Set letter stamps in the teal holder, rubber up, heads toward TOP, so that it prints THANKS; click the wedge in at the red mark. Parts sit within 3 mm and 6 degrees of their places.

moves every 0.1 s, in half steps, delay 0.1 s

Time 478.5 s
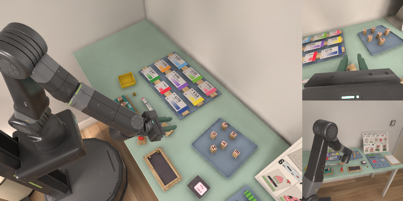C555 R501695353574557536539507408030e410581346

R596500429492508503500
R596502431492508503500
R594508438492506503500
R581516456492506501500
R559524482
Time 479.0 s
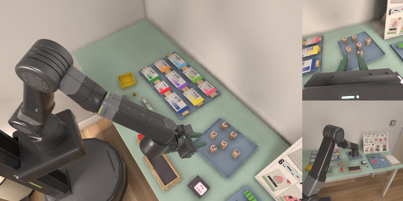C555 R528696334574561528534502406030e424591341

R534522498
R512510503
R500500504500500500500
hold
hold
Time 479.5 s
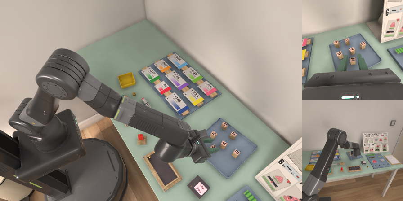C555 R537700331574562526533500406030e430597341

R502512504
R506524506
R508528505
R508524505
R504518504
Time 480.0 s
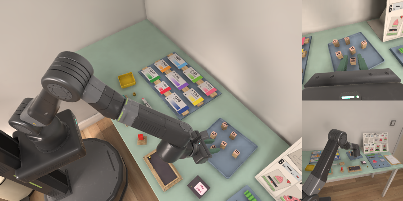C555 R538704332574562526533500406030e433600341

R502510502
R500504500
hold
hold
R498498502500500500483
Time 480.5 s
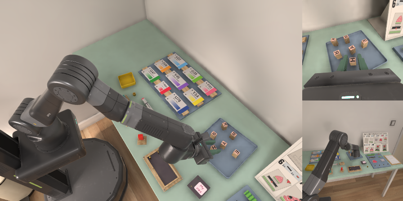C555 R540708333574562526533500406030e435602340

hold
hold
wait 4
R496498500500500500493
R496498500500500500504
hold
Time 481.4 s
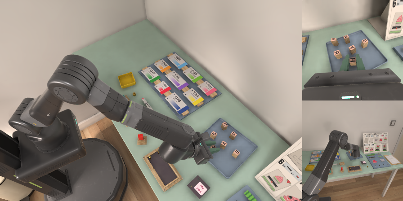C555 R539708333574562526533500406019e435602340

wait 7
R498496502
hold
R496496502
hold
hold
R498480500
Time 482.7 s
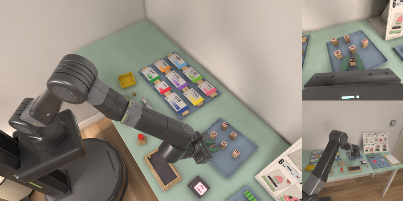C555 R539707333574562526533500406019e435602341

R498460500500500498500
R496442502498498496500
R488434507496494496500
R459442523492482501500
R427456541488466503500
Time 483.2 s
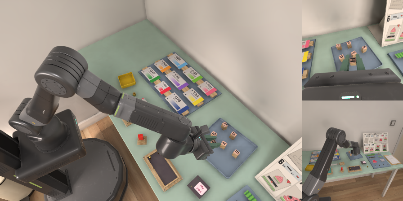C555 R537695334574561527536497407019e429596342

R409476552486456505500
R402492557486450507500
R400500559489448509500
R400500557489446509500
R400500557490446507500
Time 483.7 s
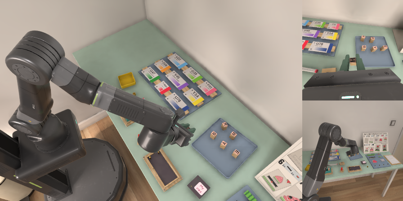C555 R513691348555569547571490431019e417586345

R402500557494446504500
R402500557496444504500
R404500557498444504500
R406500556500444504500
R405500554502444504500
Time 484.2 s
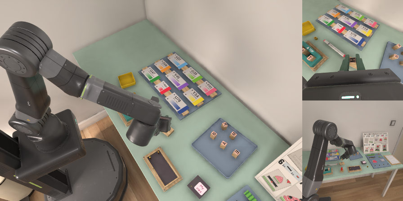C555 R487691362524573564596490474019e411581348

R407498552504446506500
R409498552506446506500
R413500552508446505500
R415500550510446505500
R415502550513448509500
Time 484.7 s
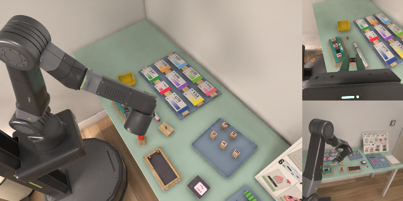C555 R463691375488570570597494523019e410580353

R417506548513452511500
R432514539509466511500
R452518527505480510500
R475512514502492506500
R490504505
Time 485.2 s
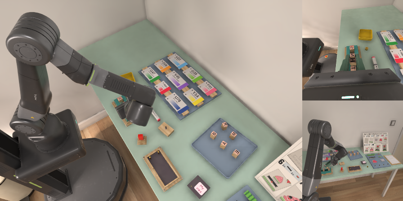C555 R446694385460562567585499552019e414582359

hold
hold
R500506500
R500516500
R498524500
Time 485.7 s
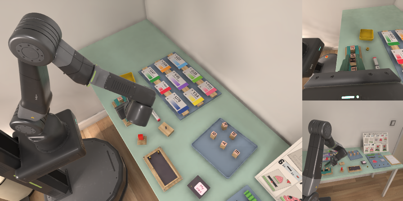C555 R446695385459562567585500552019e415583359

R498528498
R498528498
R498524500
R498522500
R500518498498500500500
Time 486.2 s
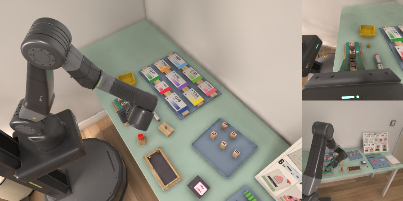C555 R446703385459562567585500552019e420587359

R500510498
R498504500
hold
R498500500
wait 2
R498500500500500500511
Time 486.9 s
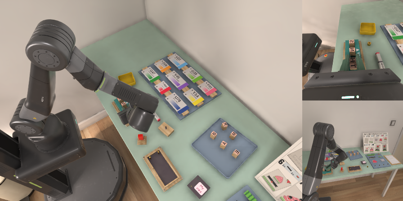C555 R446705384459562567585500552019e422588359

hold
hold
hold
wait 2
R498488500
R498472500
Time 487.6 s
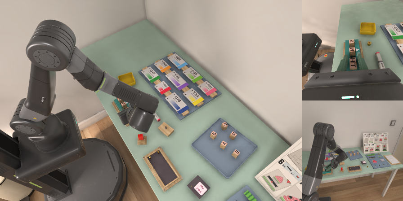C555 R446705384459562567585500552030e422588359

R513458491500506494500
R543452477497516488500
R570460461493528488500
R589478450491538493500
R599494445494542496500
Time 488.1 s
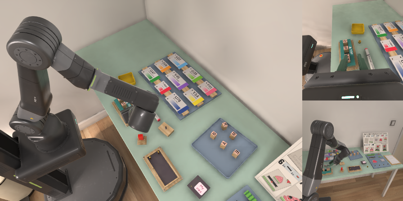C555 R457695378474567570592496538030e415583356

R602500443494544498500
R600500443496544500500
R600498443498544500500
R600500443498542500500
R603500445498540500500
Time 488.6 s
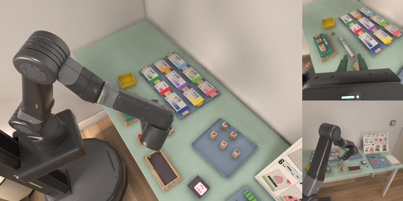C555 R485695363503570572600497499030e420588347

R603498445500540500500
R601498445502540498500
R600498443504540498500
R602500443506538498500
R602500443508538497500
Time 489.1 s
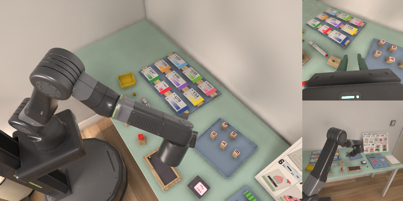C555 R514695348528569567593498464030e428596340

R601498445508536497500
R599502449508534497500
R597510455510530495500
R582518472508520495500
R556524494
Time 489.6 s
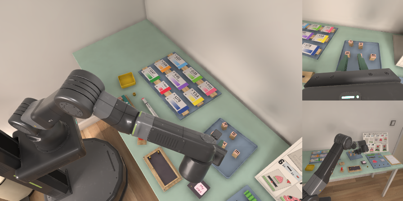C555 R541696334548563561578501438030e438609333

R531520510
R511510509
hold
R496498500500500498500
hold
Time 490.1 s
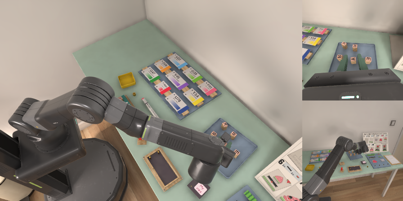C555 R547700335550562561577500437030e443616333

hold
R502512504
R505524508
R505528510
R505524510
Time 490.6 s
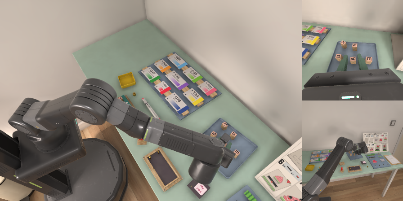C555 R548703336550562561577500437030e444618333

R503518508
R500512506
hold
R498500502
R498498500500498500483
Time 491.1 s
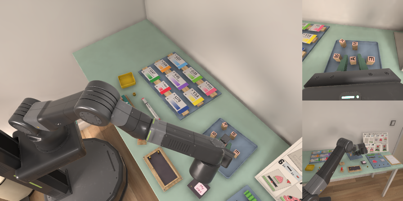C555 R549708337550562561577500437030e446620333

hold
hold
hold
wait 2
R498478502500500500493
R498458502500502500504
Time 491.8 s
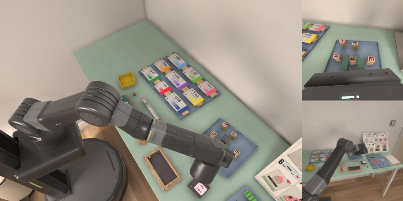C555 R549708337549562561578500437019e446621333

R494438502500504498500
R486430507502508496500
R463440518510524499500
R440460528516540505500
R428478533519548509500
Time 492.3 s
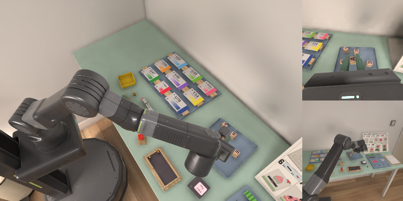C555 R545694339555559558572502430019e439608336

R426492535517550511500
R424498537515550511500
R422498537513552509500
R418498538511554509500
R416500540509554509500
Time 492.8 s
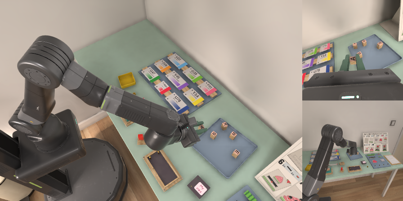C555 R526691348573557536531519407019e420588346

R413500544507552508500
R409498544505552508500
R403498545503554508500
R401500547500554506500
R399502549498552506500
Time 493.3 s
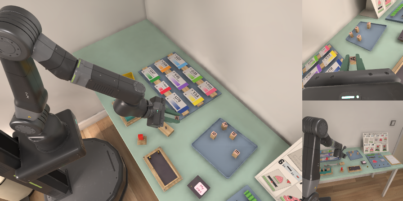C555 R502691359579562500481525405019e402576360

R399502549497552508500
R399502549495550508500
R401502549493548509500
R403500549488548507500
R401500549487548509500
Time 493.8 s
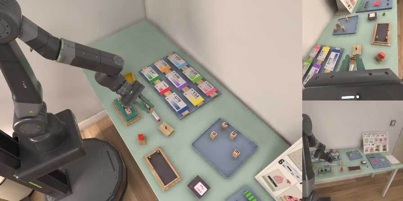C555 R474691371566565462438519424019e390572372

R403502549485544509500
R407506548483536511500
R428514539485520511500
R452520525489506509500
R477516512
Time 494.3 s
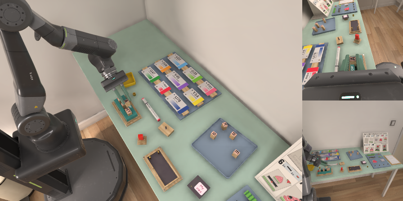C555 R449692383542562434415503448019e391575386

R494506504500498502500
hold
hold
R500500500500500500500
hold
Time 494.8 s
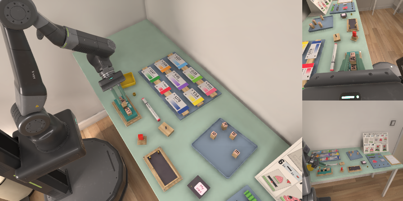C555 R446694384541562433415500448019e392576389

R500504500
R502512498
R502520498
R500526498
R500528498
